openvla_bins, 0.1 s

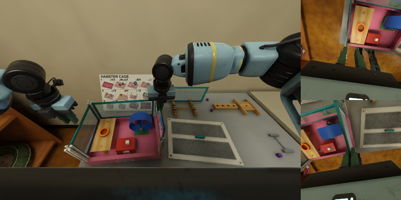R 45 37 490, 0 71 71, 100 -6 6, 4. L -328 85 415, 0 71 71, 100 0 0, 24. Base. Head 0 45. Camera 1437, 0 -71 -71

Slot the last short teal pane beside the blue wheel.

128 137 136 128 128 128 0 128 128 128 128 128 128 55 128 128 128 128 128
